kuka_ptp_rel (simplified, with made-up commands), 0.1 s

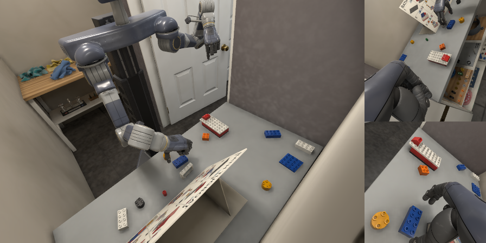R joints 13 40 -7 82 47 -114 -67, 497 -160 66, 0 1 -100, 14 99 0, 77, tips 15 1 125, 24 92 126, 6 92 125, -10 40 66, -21 39 60. L joints 99 76 -42 123 116 -100 -10, 282 301 261, 1 0 -100, -77 64 0, 0, tips 21 -44 80, 17 -48 125, 6 -43 75, -10 -41 66, -23 -38 59. Torso joints 567. Base. Camera 876 -396 651, -59 44 -67, 69 72 -13

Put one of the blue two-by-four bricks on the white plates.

R: PTP_REL {A1 0.02, A2 0.01, A3 0.04, A4 -0.13, A5 0.05, A6 -0.03, A7 -0.13}
